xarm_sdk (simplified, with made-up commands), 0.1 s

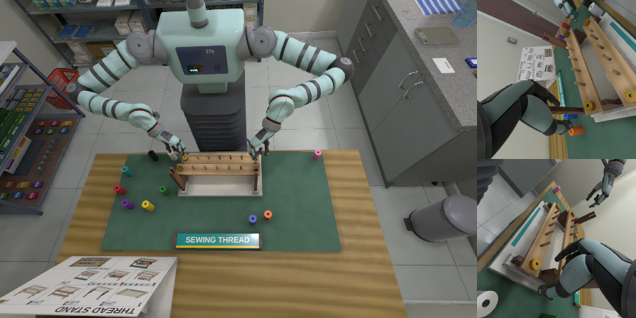R 374 -130 139, 22 -4 -97, 29 96 2, 34, tips 13 7 104, 13 72 105, 5 37 62. L 441 218 216, 34 16 -93, -48 88 -3, 20, tips 13 -17 105, 13 -61 105, 5 -37 62. Base. Camera 830 178 913, -48 -5 -88, -1 100 -5
right.set_servo_cartesian([373.6, -129.7, 139.5, 178.6, 12.9, 162.9])
right.set_gripper_position(362)
right.move_thumb(12.7, 7.2, 104.4)
right.move_index(13.2, 71.6, 105.0)
right.move_middle(5.1, 36.8, 62.2)
left.set_servo_cartesian([441.4, 218.4, 216.5, -178.3, 22.1, -150.6])
left.set_gripper_position(206)
left.move_thumb(13.0, -17.1, 104.6)
left.move_index(12.9, -61.4, 105.2)
left.move_middle(5.5, -37.0, 61.9)
base.move(0.0, 0.0, 0.0)

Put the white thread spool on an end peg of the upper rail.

right.set_servo_cartesian([345.8, -159.2, 126.0, 179.4, 5.5, 155.5])
right.set_gripper_position(365)
right.move_thumb(12.8, 6.9, 104.4)
right.move_index(13.2, 71.7, 105.0)
right.move_middle(5.1, 36.8, 62.3)
left.set_servo_cartesian([432.0, 242.3, 235.8, -176.4, 17.8, -137.4])
left.set_gripper_position(207)
left.move_thumb(12.7, -16.5, 104.5)
left.move_index(12.9, -61.1, 105.2)
left.move_middle(5.4, -37.1, 61.6)
base.move(-0.1, 0.0, 0.0)
